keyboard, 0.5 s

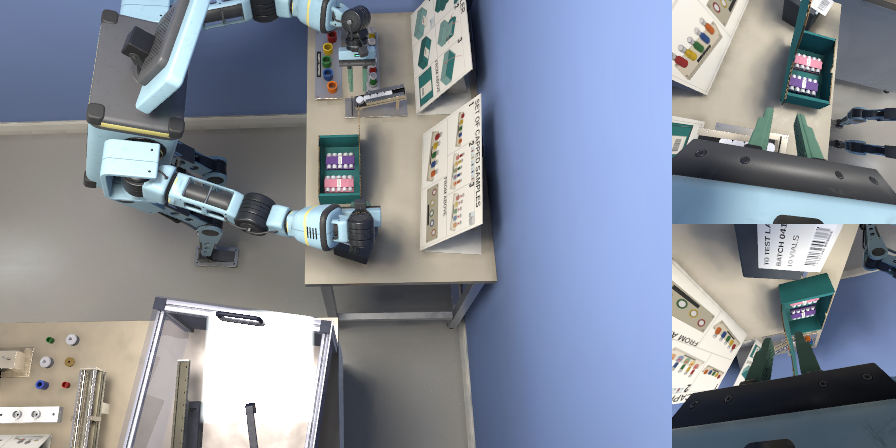R -4 1671 704, -1 76 65, -100 1 -1, 30. L -6 1675 1112, 1 79 -62, -100 1 0, 30. Base. Camera 2686, -4 93 36, 100 5 0

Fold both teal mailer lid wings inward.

R> d3 f58 w45 x10 L> f52 s44 i6 j1 x8
